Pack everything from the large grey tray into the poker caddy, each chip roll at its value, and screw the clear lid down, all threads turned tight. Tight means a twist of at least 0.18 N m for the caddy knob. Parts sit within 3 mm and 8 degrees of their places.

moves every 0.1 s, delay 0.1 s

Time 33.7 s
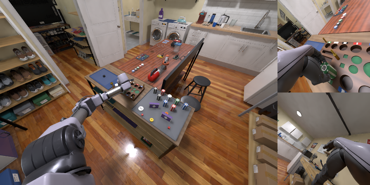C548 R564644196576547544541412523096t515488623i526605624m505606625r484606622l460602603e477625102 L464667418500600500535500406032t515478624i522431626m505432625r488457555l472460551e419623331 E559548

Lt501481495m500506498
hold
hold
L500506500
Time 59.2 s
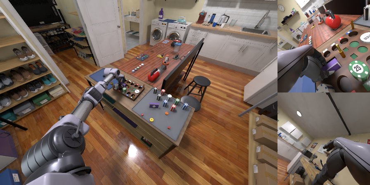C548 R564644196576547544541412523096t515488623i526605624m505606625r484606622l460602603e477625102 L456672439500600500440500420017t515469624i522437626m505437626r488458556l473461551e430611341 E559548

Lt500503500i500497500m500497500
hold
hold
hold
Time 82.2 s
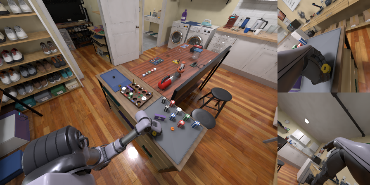C549 R563645191576547544541412524096t515488623i526605624m505606625r484606622l460602603e477627096 L528687305500600500401500516029t515475624i522431625m505432626r489460566l473462559e445662263 E559548

Lt500501500i499505500m500506500
Lt501497500i500501500m500502499
Lt501492498i500502499m500502498r500500499l500500499
Lt501486497i500503499m500503498r500500497l500500497
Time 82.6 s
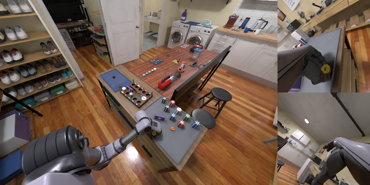C549 R563645191576547544541412524096t515488623i526605624m505606625r484606622l460602603e477627096 L528687305500600500401500516027t515476625i522433626m505435626r489460565l473462559e445662263 E559548

Li500505499
L500496500i499507498m500506498r500500497
L500488501r500500497l500500498
L499476505m500507498l500500498
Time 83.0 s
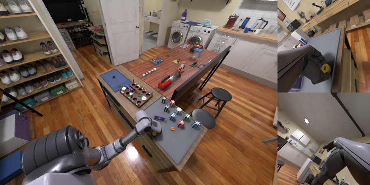C549 R563645191576547544541412524096t515488623i526605624m505606625r484606622l460602603e477627096 L528685305500600500401500516025t515474624i522433625m505434625r489460562l473462556e445662264 E559548

L497466512499499500500r500500497l500500498
L494463525499497500500m500506498l500499498
L490468539500496500500r500499497l500499498
L487479551500495500500
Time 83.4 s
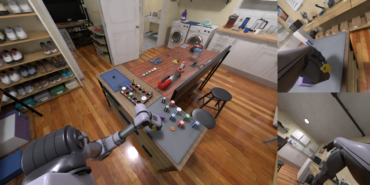C549 R563645191576547544541412524096t515488623i526605624m505606625r484606622l460602603e477626096 L526671317500600500401500512025t515474624i522433625m505435626r488459558l473462553e442659281 E559548

L485490558500494500500l500499498
L483496563500493500500i500506499r500499499
L483499563500493499500
L483499563500492499500
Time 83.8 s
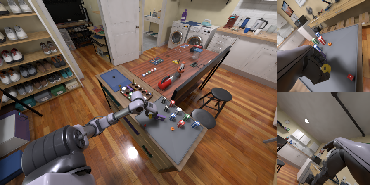C549 R563645191576547545541412524096t515488623i526605624m505606625r484606622l460602603e477626096 L519669342500600500400500502025t515474624i522433626m505435626r488458556l472461551e427644307 E559548

L484500562500493499500r500499499l500499499
L484499562500493500500
L484499562500493500500
L484499562501493500500
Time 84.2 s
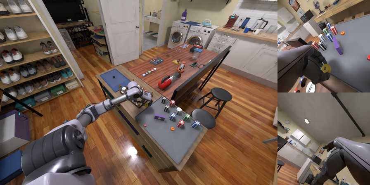C549 R563645191576547544541412524096t515488623i526605624m505606625r484606622l460602603e477627096 L513669368500600499400500492025t515474624i522433626m505435626r488457556l472460551e423631320 E559548

L484499562501493500500
L484501561501493500500
L485504559501493500500
L488512545501495500500
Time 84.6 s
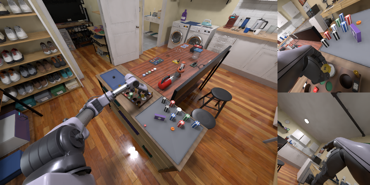C549 R563645191576547544541412524096t515488623i526605624m505606625r484606622l460602603e477627096 L507669390500600499401500484025t515474624i522433626m505435626r488457556l472460551e431626327 E559548

L493521527501497500500
L497525512
L500520503
L500512500
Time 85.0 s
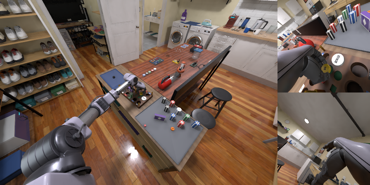C549 R563645191576547544541412524096t515488623i526605624m505606625r484606622l460602603e477627096 L505677397501600499402500481025t515474624i522433626m505435626r488457556l472460551e438627327 E559548

hold
hold
hold
hold
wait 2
